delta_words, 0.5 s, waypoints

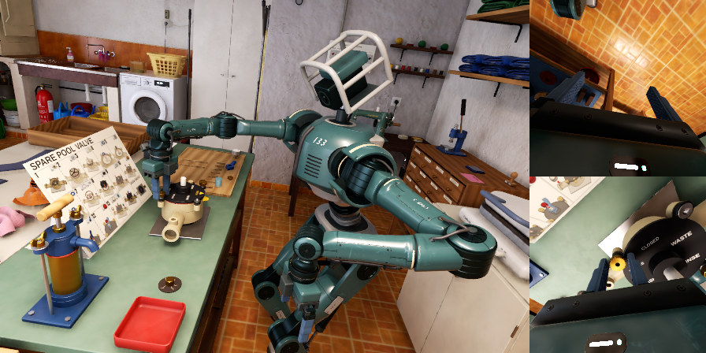R -277 485 931, 1 100 0, 42 0 91, 34. L 141 584 572, 0 100 0, 27 0 -96, 110. Base. Camera 1437, 5 38 92, 99 -12 0

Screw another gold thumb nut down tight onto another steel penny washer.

R up 1 tipnear 1 ccw 66 L right 0 B500500500
